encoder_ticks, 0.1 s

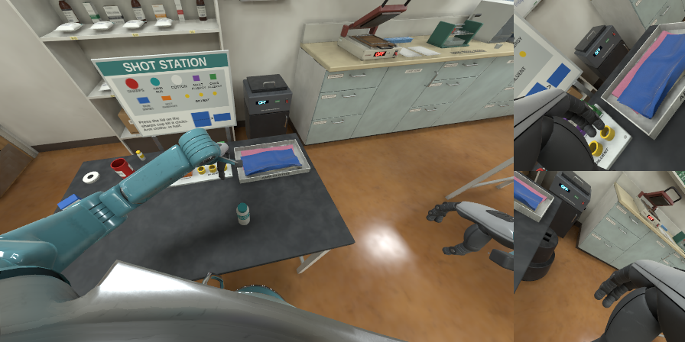R joints 12 111 -35 139 40 -37 75, 357 -377 203, 0 0 -100, 100 -1 0, 62, tips 15 8 124, 21 86 125, 4 85 125. L joints 35 36 -40 120 17 -96 57, 475 213 146, -1 1 -100, -98 -22 0, 59, tips 15 -10 124, 21 -84 125, 4 -84 125. Torso joints 358. Base. Camera 126 16 608, 61 14 -78, 22 -98 0
2186,3314,1653,3632,2499,1633,2904,62,15,8,124,21,86,125,4,85,125,2446,2457,1596,3412,2242,954,2699,59,15,-10,124,21,-84,125,4,-84,125,358,0,0,2048

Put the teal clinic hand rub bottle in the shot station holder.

2185,3314,1654,3632,2499,1633,2904,63,15,8,124,21,85,125,4,85,126,2430,2439,1567,3485,2220,900,2718,62,15,-8,124,21,-85,125,4,-86,125,358,0,0,2048
